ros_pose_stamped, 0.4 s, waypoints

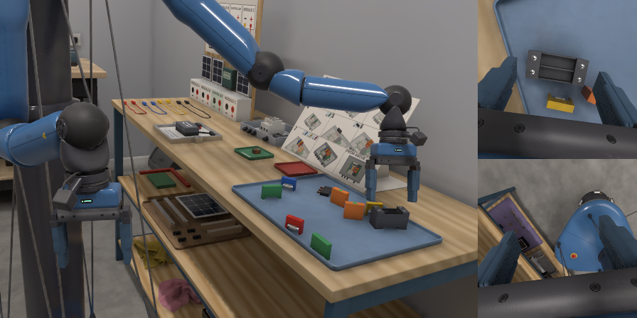R 359 -268 54, 11 -2 -99, -79 -61 -8, 94. L 713 302 77, 20 -27 -94, -80 -61 0, 91. Base. Camera 888 -737 472, -47 82 -32, 85 52 8
right_pose: {position: {x: 0.3590, y: -0.2684, z: 0.0537}, orientation: {x: -0.894, y: 0.444, z: -0.055, w: 0.015}}
right_gripper: {position: 0.0940}
left_pose: {position: {x: 0.7132, y: 0.3022, z: 0.0769}, orientation: {x: 0.883, y: -0.437, z: 0.153, w: 0.077}}
left_gripper: {position: 0.0911}
base: {forward: 0.0000, left: 0.0000, turn_left: 0.000}

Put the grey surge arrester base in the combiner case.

right_pose: {position: {x: 0.3589, y: -0.2684, z: 0.0540}, orientation: {x: -0.894, y: 0.443, z: -0.055, w: 0.015}}
left_pose: {position: {x: 0.7171, y: 0.2970, z: 0.0508}, orientation: {x: 0.882, y: -0.438, z: 0.157, w: 0.077}}
